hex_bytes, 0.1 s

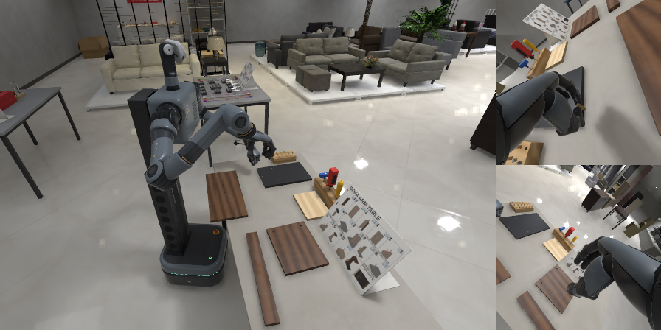R 38 544 883, 1 100 1, 86 -1 51, 41, tips 17 18 123, 26 76 124, 6 75 124, -15 76 121. L 21 1002 1508, 0 100 0, -62 0 78, 0, tips 17 -36 107, 25 -54 109, 6 -44 66, -13 -42 59. Base. Camera 1799, -1 56 83, 100 1 0

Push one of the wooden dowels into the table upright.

8008008008008008009128008008008008008008008008008008008009227F080B8057FD8D9FED800800800800800800800800800800800800800800800
